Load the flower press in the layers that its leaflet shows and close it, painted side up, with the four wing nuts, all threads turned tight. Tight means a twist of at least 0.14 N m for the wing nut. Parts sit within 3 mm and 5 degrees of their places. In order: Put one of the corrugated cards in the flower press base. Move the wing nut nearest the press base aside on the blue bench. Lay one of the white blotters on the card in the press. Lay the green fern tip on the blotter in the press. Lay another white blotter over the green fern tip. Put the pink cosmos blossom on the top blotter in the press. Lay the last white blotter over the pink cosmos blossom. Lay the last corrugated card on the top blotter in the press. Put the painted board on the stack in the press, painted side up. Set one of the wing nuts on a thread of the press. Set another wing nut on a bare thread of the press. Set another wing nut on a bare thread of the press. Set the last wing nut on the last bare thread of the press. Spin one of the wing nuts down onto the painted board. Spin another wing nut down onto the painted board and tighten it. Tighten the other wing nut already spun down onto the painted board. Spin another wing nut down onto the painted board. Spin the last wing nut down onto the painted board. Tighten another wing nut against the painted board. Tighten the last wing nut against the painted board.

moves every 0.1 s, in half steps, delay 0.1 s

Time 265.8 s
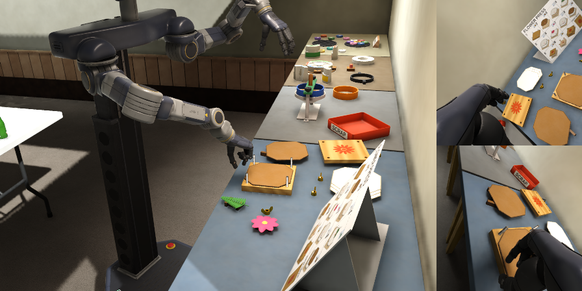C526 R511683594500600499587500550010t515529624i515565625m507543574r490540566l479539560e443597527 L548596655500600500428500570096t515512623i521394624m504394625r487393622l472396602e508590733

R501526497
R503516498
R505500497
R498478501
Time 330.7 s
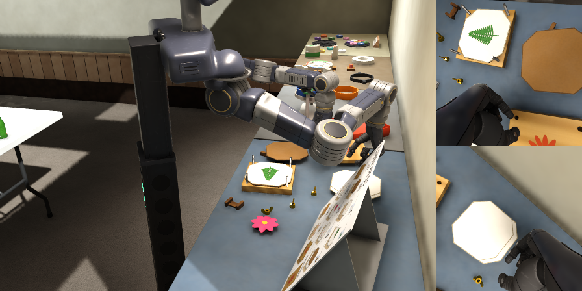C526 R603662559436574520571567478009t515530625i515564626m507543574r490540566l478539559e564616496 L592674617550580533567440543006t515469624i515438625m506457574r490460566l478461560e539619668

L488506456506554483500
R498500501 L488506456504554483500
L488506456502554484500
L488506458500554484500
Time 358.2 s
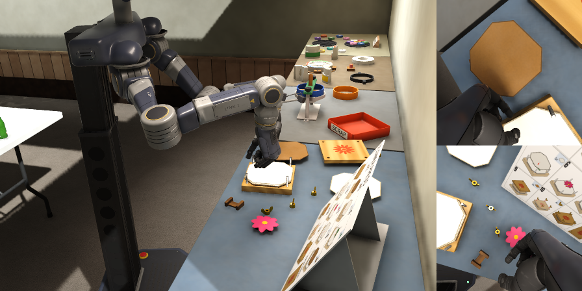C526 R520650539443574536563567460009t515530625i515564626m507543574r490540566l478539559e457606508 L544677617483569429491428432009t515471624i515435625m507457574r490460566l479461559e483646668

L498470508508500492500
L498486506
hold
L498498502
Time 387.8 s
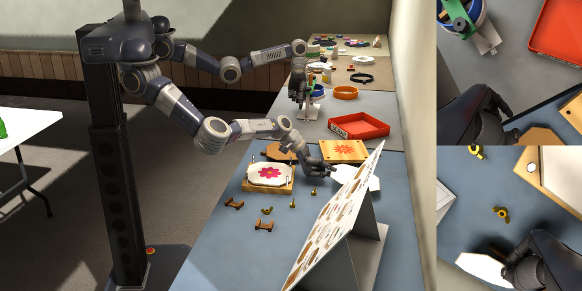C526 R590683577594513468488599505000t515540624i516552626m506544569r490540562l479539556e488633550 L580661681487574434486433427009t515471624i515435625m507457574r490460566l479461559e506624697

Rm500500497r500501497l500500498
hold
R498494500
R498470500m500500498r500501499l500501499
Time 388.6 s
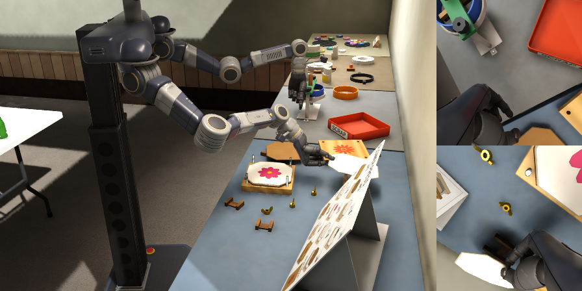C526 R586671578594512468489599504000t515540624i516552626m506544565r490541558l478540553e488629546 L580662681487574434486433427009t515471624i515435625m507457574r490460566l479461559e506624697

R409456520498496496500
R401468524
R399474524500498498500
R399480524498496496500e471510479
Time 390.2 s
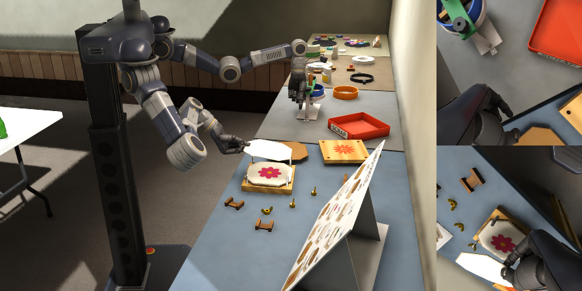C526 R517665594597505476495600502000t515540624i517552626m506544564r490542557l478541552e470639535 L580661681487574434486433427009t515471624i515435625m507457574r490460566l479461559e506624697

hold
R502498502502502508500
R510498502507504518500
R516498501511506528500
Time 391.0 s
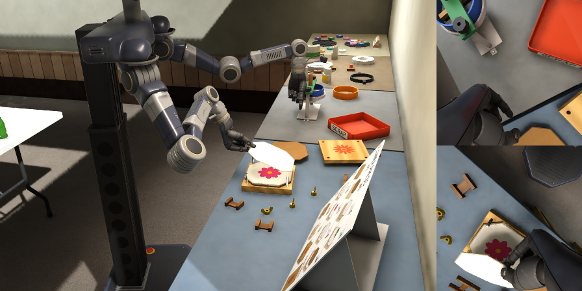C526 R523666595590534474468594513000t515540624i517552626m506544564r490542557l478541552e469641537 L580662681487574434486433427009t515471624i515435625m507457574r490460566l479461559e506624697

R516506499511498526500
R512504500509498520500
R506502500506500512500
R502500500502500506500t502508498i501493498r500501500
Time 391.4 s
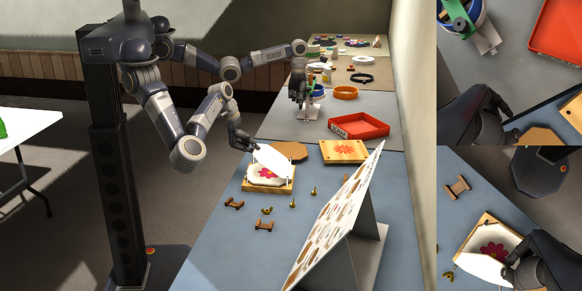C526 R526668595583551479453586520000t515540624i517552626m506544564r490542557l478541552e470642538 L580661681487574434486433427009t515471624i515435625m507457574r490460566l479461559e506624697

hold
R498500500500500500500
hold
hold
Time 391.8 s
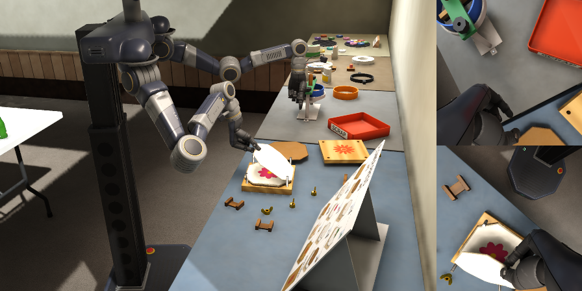C526 R526668595582553479451585520000t516540625i517552626m506544564r490542557l478541552e470642538 L580661681487574434486433427009t515471624i515435625m507457574r490460566l479461559e506624697

hold
hold
R498500498
hold
hold
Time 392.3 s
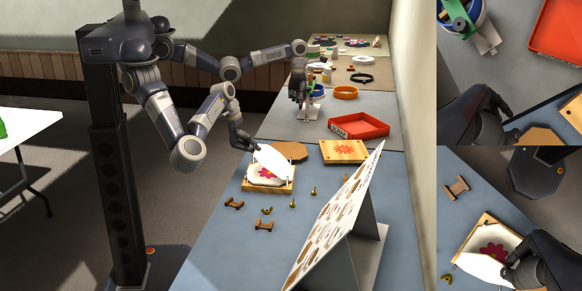C526 R526669595582553479451585520000t516540625i517552626m506544564r490543557l478541552e470642538 L580661681487574434486433427009t515471624i515435625m507457574r490460566l479461559e506624697

hold
Rt501504499i501497499
R500496500t500501500i500501500
Rt500498500
R500494498t500497500i499502500
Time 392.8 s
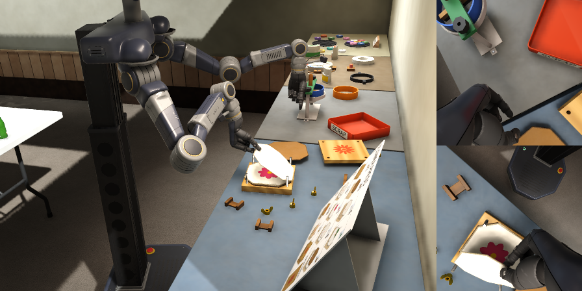C526 R526668595582552479451585520000t515539625i517553626m506544564r490543557l478541552e470642538 L580661681487574434486433427009t515471624i515435625m507457574r490460566l479461559e506624697

R496494498t500496500i499503500
R492492500t500493500i499509500m500500502r500500502l500500502
R488492500t500492500i499511500r500499504l500500503
R488494500t500494499m500499507r500500504l500500503
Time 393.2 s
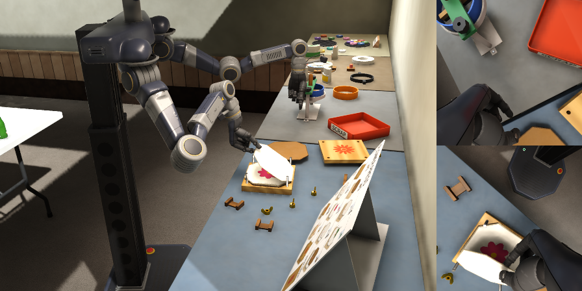C526 R525667594582553479451585520002t515534625i516558626m506544565r490542558l478541553e470642538 L580661681487574434486433427009t515471624i515435625m507457574r490460566l479461559e506624697

R486506503r500498506l501498505
R484520503500500502500i500501500m500501504r500498504l501498503
R482534503502500512500m500500502r500498503l501499503
R482542503505500522500m500500502r500500502
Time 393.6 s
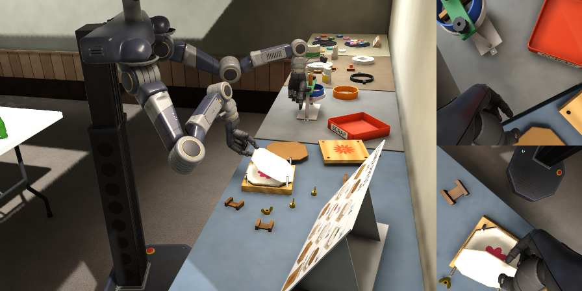C526 R523670595582554479450584520010t515529624i515565626m506544571r490540564l478539558e469643538 L580661681487574434486433427009t515471624i515435625m507457574r490460566l479461559e506624697

R484546505507500526500m500500502l500500502
R490546502507500526500m500500502
R494540502507500528500
R496530500505500526500
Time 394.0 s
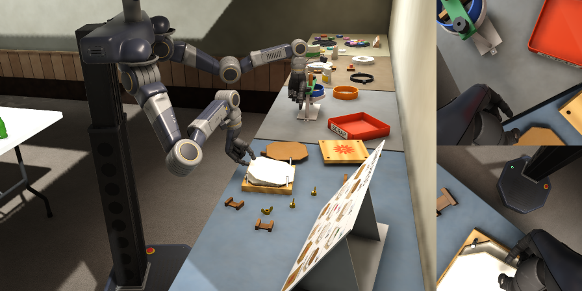C526 R520681595570569482435572524010t515529624i516565626m506544574r490540566l478539560e466645539 L580661681487574434486433427009t515471624i515435625m507457574r490460566l479461559e506624697

R494516500503500516500
R490504502
R484496505
R478492505
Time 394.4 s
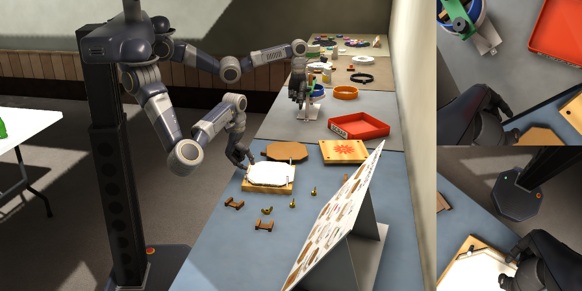C526 R518684596562576483428564525010t515529624i516564626m506543574r490540566l478539560e467646540 L580661681487574434486433427009t515471624i515435625m507457574r490460566l479461559e506624697

R474478505
R472462505498500500500e514484491
R474450507496500498500e537458484
R478446507492500498500e553442484
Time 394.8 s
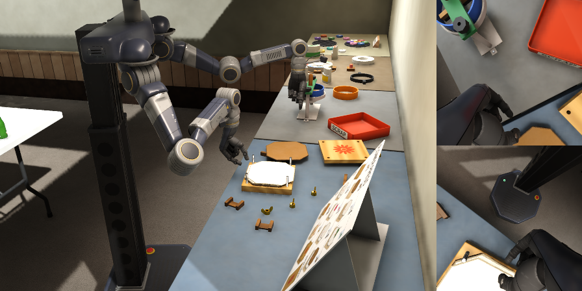C526 R513678597563576483428565525010t515529624i516564626m506543574r490540566l478539560e468645540 L580661681487574434486433427009t515471624i515435625m507457574r490460566l479461559e506624697

R484456505494500498500e544450490
R490470502496500498500e528466495
R494484500e514484499
Re506494500
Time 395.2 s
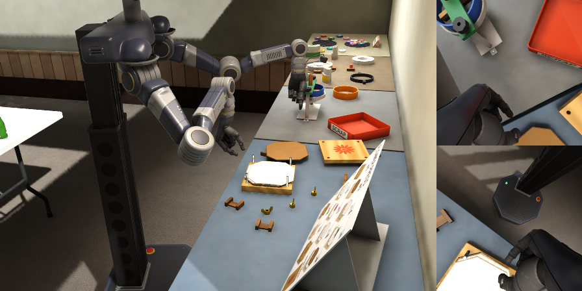C526 R510670598564574480429567522010t515529624i516564626m506543574r490540566l478539560e476635537 L580662681487574434486433427009t515471624i515435625m507457574r490460566l479461559e506624697

R498500500
hold
R500500500500502502500
R514502497502512506500e512486502
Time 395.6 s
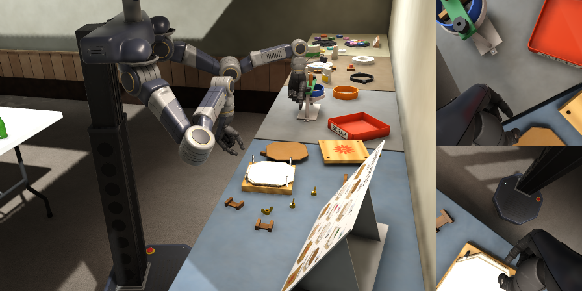C526 R510670598564574480429567522010t515529624i516564626m506543574r490540566l478539560e477634537 L580661681487574434486433427009t515471624i515435625m507457574r490460566l479461559e506624697

R532504495504526512500e522470499
R550506492507540518500e530460501
R562508490511548520500e526472507
R566508487515550519500
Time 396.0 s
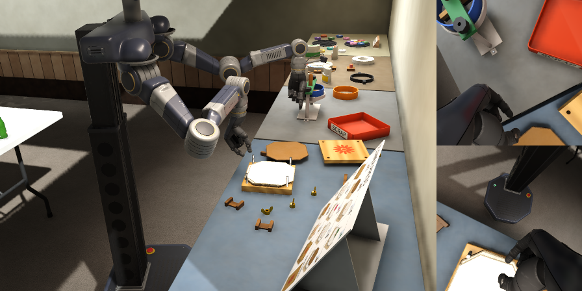C526 R518671596550581470430558541010t515529624i516564626m506543574r490540566l478539560e481629537 L580661681487574434486433427009t515471624i515435625m507457574r490460566l479461559e506624697

R564508487517550519500
R561508486517550517500
R563508485519550515500
R563508485521550513500
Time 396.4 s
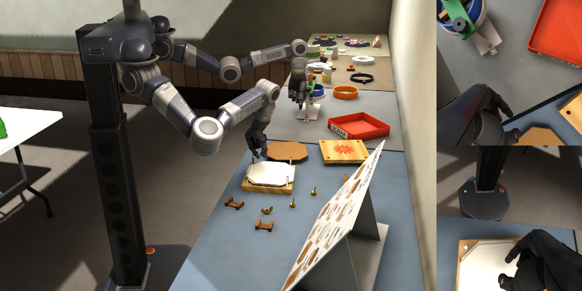C526 R532673593524591466444542572010t515529624i516564626m506543574r490540566l478539560e484629540 L580661681487574434486433427009t515471624i515435625m507457574r490460566l479461559e506624697

R561510484520550511500
R561510482522550509500e510498512
R561508482522550507500e508502512
R561508482522552503500e505512516
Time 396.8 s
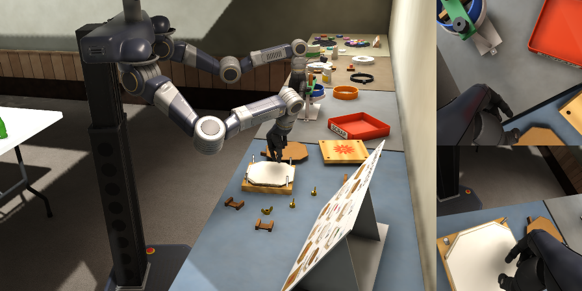C526 R545676590504597477474524593010t515529624i516564626m506543574r490540566l478539560e486630543 L580661681487574434486433427009t515471624i515435625m507457574r490460566l479461559e506624697

R559512484524552501500e503512514
R555512482524548499500
R549514484520544497500
R536516489514532497500
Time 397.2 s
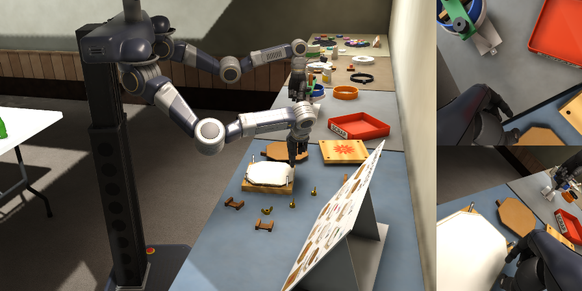C526 R558679587497600494510506599010t515529624i516564626m506543574r490540566l478539560e486632546 L580661681487574434486433427009t515471624i515435625m507457574r490460566l479461559e506624697

R520516493508518498500
R506510498504508498500
hold
hold
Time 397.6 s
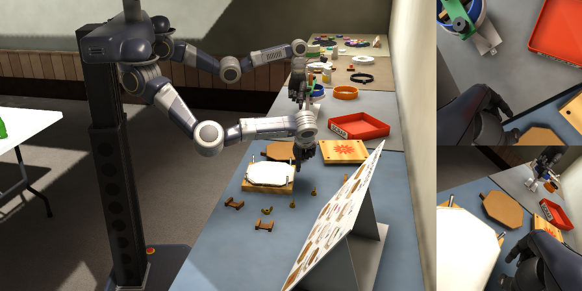C526 R562682586497600500523500597010t515529624i516564626m506543574r490540566l478539560e485634547 L580661681487574434486433427009t515471624i515435625m507457574r490460566l479461559e506624697

hold
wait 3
R498496502
hold
hold
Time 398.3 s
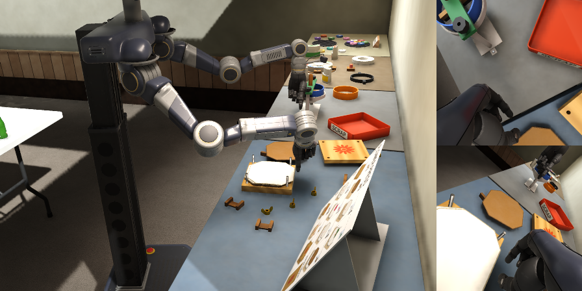C526 R562681586498600500523500597010t515529624i516564626m506543574r490540566l478539560e485634546 L580661681487574434486433427009t515471624i515435625m507457574r490460566l479461559e506624697

hold
R496516500500502498500
R494534498500502496500
R492534498
R490524498500500498500
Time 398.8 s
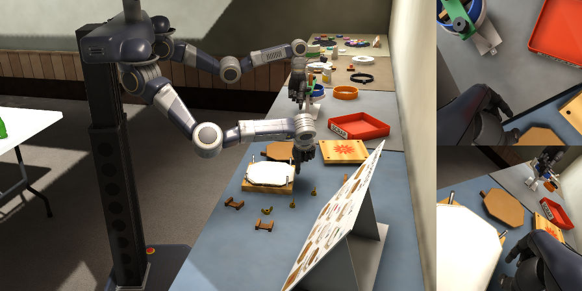C526 R562685586499600500523500597010t515529624i516564626m506543574r490540566l478539560e484636547 L580661681487574434486433427009t515471624i515435625m507457574r490460566l479461559e506624697

R490512500
R488504502
R488498504
R490494502
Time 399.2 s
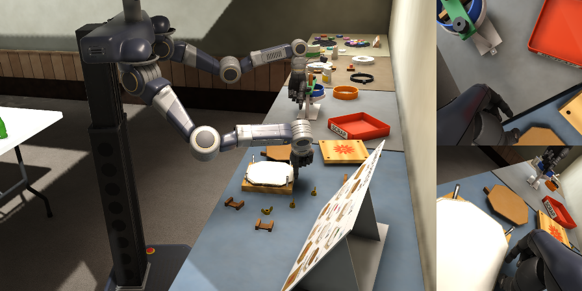C526 R560689586500600500523500597010t515529624i516564626m506543574r490540566l478539560e482638547 L580661681487574434486433427009t515471624i515435625m507457574r490460566l479461559e506624697

R496474500
R498452496498500500500
R481438483490500502500e497478474
R457436470484500503500e484480461
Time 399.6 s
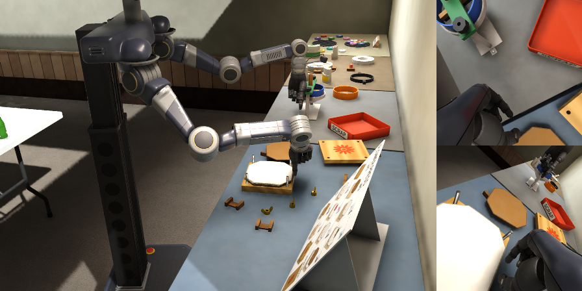C526 R560684585500600500523500597010t515529624i516564626m506543574r490540566l478539560e482637545 L580661681487574434486433427009t515471624i515435625m507457574r490460566l479461559e506624697

R440442460480500505500
R438450458478500505500
R451464466482500505500
R467476477488500504500
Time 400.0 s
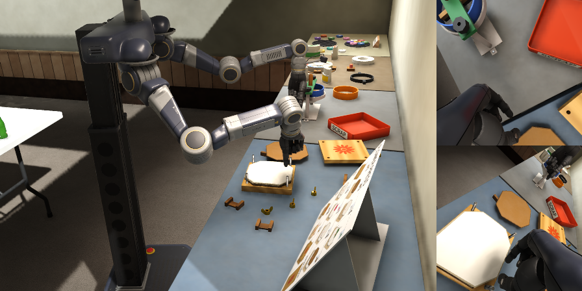C526 R549671577498599486523515596010t515529624i516564626m506543574r490540566l478539560e476634536 L580661681487574434486433427009t515471624i515435625m507457574r490460566l479461559e506624697

R484488489494500504500
hold
hold
hold
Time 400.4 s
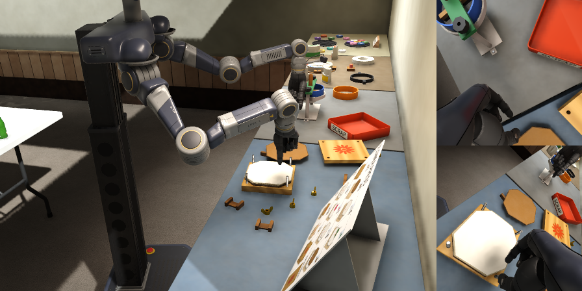C526 R545668573495598480523520595010t515529624i516564626m506543574r490540566l478539560e474633534 L580661681487574434486433427009t515471624i515435625m507457574r490460566l479461559e506624697

L482510491496498500500t500498500i500502500
L467524479490494500500t500496499i500504499
L453538468484490503500t500498500i500502500
L444544460482490503500t500497499i500503499
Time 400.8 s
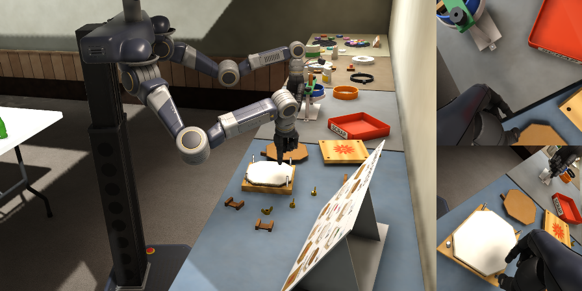C526 R545668573495598480523520595010t515529624i516564626m506543574r490540566l478539560e475633534 L577664679488572431488430429007t515469624i515437625m507457574r490460566l479461559e503630697

L442546458482490503500t500501501i500500501
L448540462482490501500t500498500i500503500
L461530474486492501500t501495499i501505499m500500497r500500497l501499498
L475520483492496500500t500501500i500499500m500500501r500500501l500499500
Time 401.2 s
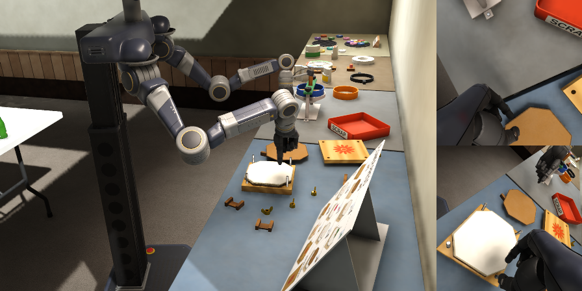C526 R545668573495598480523520595010t515529624i516564626m506543574r490540566l478539560e475633534 L566673670493562422494421438005t515468624i515438625m506457574r490460566l479461559e493645695

L488508492r500500501l500500501
L494502498
hold
hold
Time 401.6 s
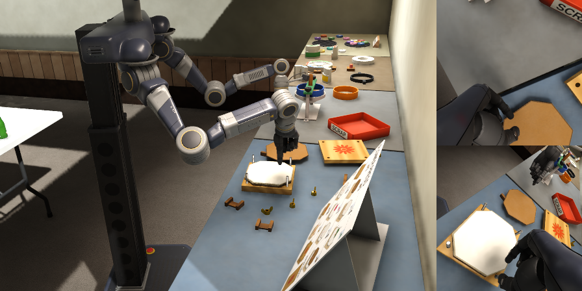C526 R545668573495598480523520595010t515529624i516564626m506543574r490540566l478539560e475633534 L563676667495559419495419441006t515469624i516438625m507457575r490460566l478461560e489649694

hold
hold
L500498502
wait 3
L496522498496500500500
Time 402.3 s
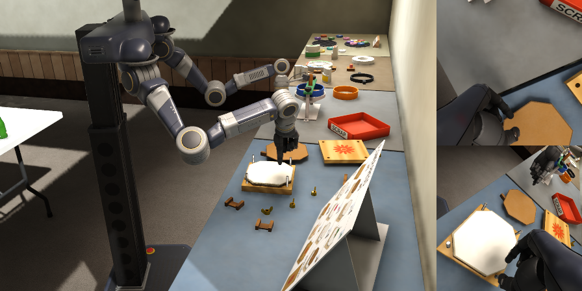C526 R545668573495598480523520595010t515529624i516564626m506543574r490540566l478539560e475633534 L563676667494559420495419441006t515469624i516438625m507457575r490460566l478461560e490648694

L494546494492500500500
L492562492490500502500
L492566490492500502500
L494556492494498500500
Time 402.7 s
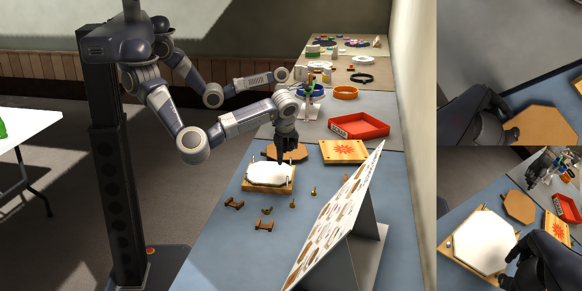C526 R545668573495598480523520595010t515529624i516564626m506543574r490540566l478539560e475633534 L562686666494554416496416446006t515469624i516438625m507457575r490460566l478461560e487651693

L496540492
R496498500 L498520488
L495506482
L495500480
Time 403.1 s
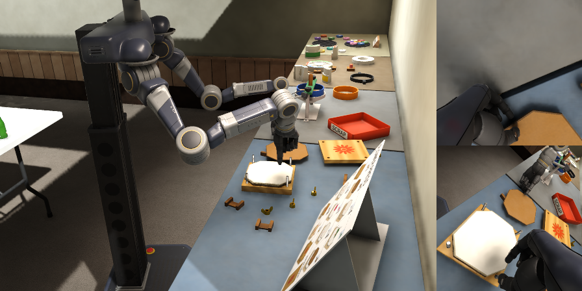C526 R545668573495598480523520595010t515529624i516564626m506543574r490540566l478539560e475633534 L562694663494553415497415447006t515469624i516438625m507457575r490460566l478461560e485653692

L497498480
L498498488
hold
hold
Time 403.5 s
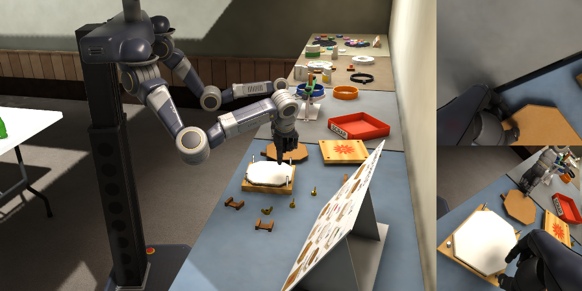C526 R544668573495598480523520595010t515529624i516564626m506543574r490540566l478539560e474633534 L561694660494553415497415447006t515469624i516438625m507457575r490460566l478461560e485653691

L498494502494502500500t500496500i500504500
L498490504490502500500i500505500
L498490508482500501500t500496500
L498492508476500501500t500496500i501505500
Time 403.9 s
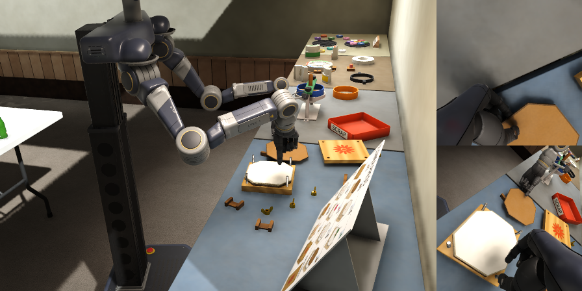C526 R544668573495598480523520595010t515529624i516564626m506543574r490540566l478539560e474633534 L561692660494549413497413452001t515466624i516441626m507457575r490460566l478461560e485653691

L498494508470500501500t500496500i501505500
L498494508470500501500i501505500
L498494508476500501500t500496500i501505499
L498492504482500501500t500498499m500500499
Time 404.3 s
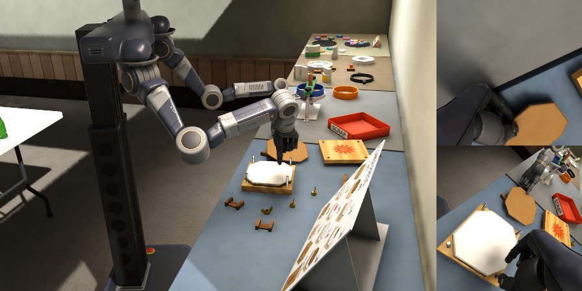C526 R544668573495598480523520595010t515529624i516564626m506543574r490540566l478539560e474633534 L562690661493529405498404471000t515463624i517446626m507457575r490460566l478461560e485652693

L498484502486500501500t501493497i501507497m500500497r500500497l501499498
L498476502486500501500
L498468502484500501500t501492498m500500497r500500497l501500497
L498468502484500501500m500500497r500500497l500500497
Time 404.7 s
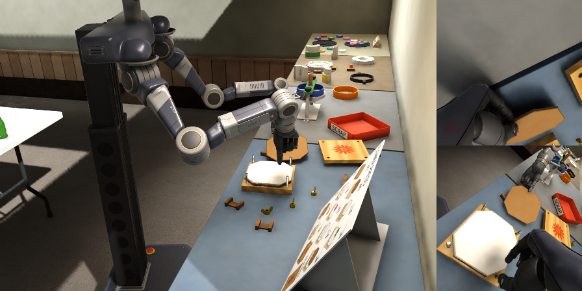C526 R544668573495598480523520595010t515529624i516564626m506543574r490540566l478539560e474633534 L562686662493518402498402482000t515462624i517447625m507457572r490460564l479460558e486651694

L496480502490502500500m500500497r500500497
Lm500500497r500500497l500500498
Li501507498m500500497r500500497l501499498
L498498500
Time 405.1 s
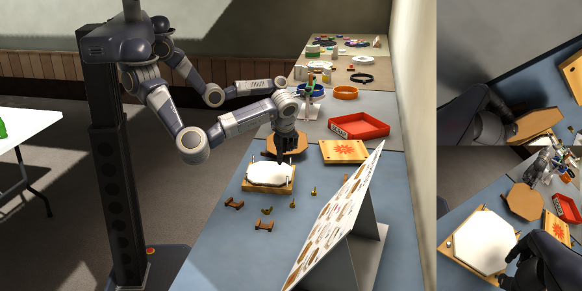C526 R544668573495598480523520595010t515529624i516564626m506543574r490540566l478539560e474633534 L562683662492512401499401488000t515462624i517447625m507457568r490460561l479460555e487651695

R496498496 L498494500m500500497r500499498l500499498
R485494477 L498468500
R472490451 L496440496
R461486426 L487422475498502500500m500499499r500499499l500499499
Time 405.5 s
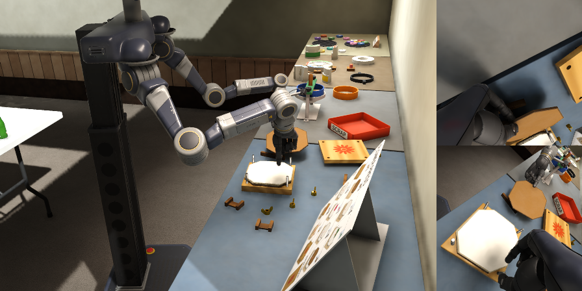C526 R543667570495598480523521595010t515529624i516564626m506543574r490540566l478539560e473633533 L562678662493512401499401488000t515462624i517447625m507457565r490459558l478459553e487650694

R452484410e453494464 L478420449498504500500e499502484
R450484404 L471432425496506500500
R450484404 L464450411496508500500
R452484410 L462468403496510500500
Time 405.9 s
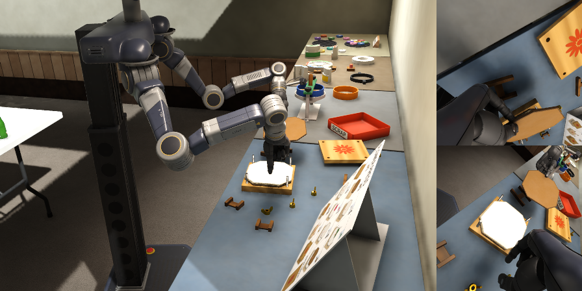C526 R533664550496598480523520595010t515529624i516564626m506543574r490540566l478539560e462633526 L557663649489510401499401490000t515462624i517447625m507456565r490459558l478458552e487651691

R457484416498500500500 L462478401494510500500
R467488435e473486481 L460490400494510502500
R476490459 L460498402496510502500
R487494482 L462508403496508500500
